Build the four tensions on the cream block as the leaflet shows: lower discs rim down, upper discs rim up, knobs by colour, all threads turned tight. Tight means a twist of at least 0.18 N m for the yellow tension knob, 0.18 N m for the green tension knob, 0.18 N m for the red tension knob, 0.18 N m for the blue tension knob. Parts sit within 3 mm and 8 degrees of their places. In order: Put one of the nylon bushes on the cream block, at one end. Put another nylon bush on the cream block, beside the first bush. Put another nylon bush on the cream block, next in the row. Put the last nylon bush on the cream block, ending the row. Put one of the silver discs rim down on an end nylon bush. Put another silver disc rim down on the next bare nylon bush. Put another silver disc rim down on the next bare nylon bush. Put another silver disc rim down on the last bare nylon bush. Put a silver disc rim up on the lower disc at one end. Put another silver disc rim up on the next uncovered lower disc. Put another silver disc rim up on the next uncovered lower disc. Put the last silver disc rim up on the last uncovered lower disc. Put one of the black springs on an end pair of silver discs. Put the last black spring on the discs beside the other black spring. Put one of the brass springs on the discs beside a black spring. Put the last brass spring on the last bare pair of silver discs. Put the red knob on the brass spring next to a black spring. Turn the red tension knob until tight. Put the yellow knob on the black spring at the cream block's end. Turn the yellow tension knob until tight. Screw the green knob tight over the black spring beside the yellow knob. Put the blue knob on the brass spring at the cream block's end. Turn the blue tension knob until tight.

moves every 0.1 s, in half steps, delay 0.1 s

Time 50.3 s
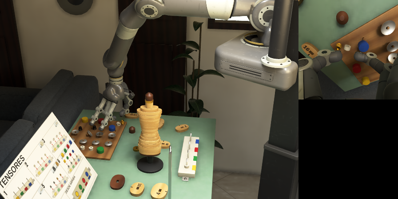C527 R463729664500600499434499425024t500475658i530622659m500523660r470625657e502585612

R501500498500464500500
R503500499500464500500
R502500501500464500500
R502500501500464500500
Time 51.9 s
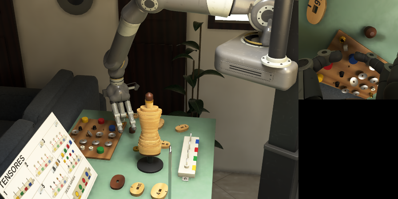C527 R464730663500600499540499408024t500475658i530622659m500523660r470625657e503582618

R503502499500474500500
R503500499500482500500
R500498500500490500500
hold
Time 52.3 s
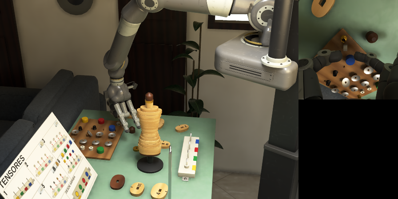C527 R464730663500600499556499417024t500475658i530622659m500523660r470625657e503582619

hold
R502512501
R503522503
R503524503
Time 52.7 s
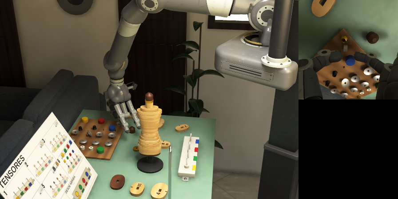C527 R465732663500600499556499417024t500475658i530622659m500523660r470625657e503582619

R500518500
R498512499
R501508498
R503502497
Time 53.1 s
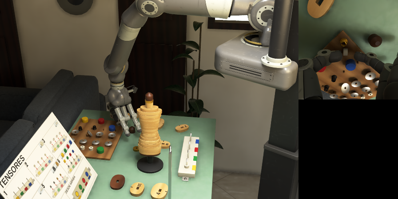C527 R465735663500600499556499417024t500475658i530622659m500523660r470625657e503586620

R505500491
R506498489
R508500490
R506500489
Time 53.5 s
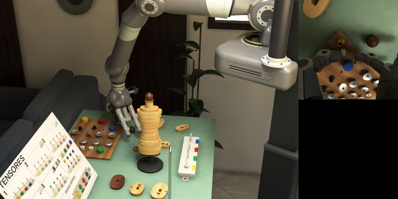C527 R466735661500600499556499417024t500475658i530622659m500523660r470625657e503585619

R507500492
R504498495
R501496498
R499492502
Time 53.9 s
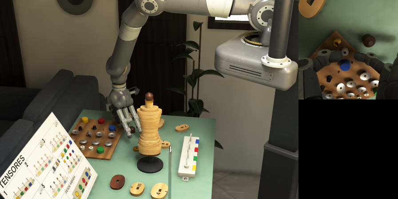C527 R467735660500600499556499417024t500475658i530622659m500523660r470625657e503584619

R499486504
R496482505
R495482507
R498488506
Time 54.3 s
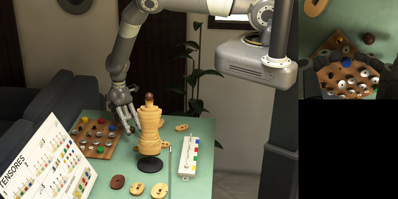C527 R466732661500600499556499417024t500475658i530622659m500523660r470625657e503582618

hold
hold
hold
R499518502502500501500
R499534502e500526513
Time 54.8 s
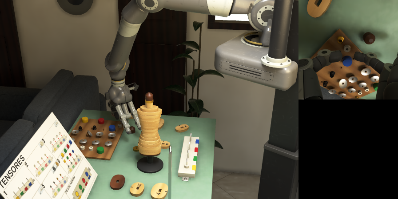C527 R466731661500600499556499417024t500475658i530622659m500523660r470625657e503581618

R499540502e500532513
R497534501
R501522498
hold
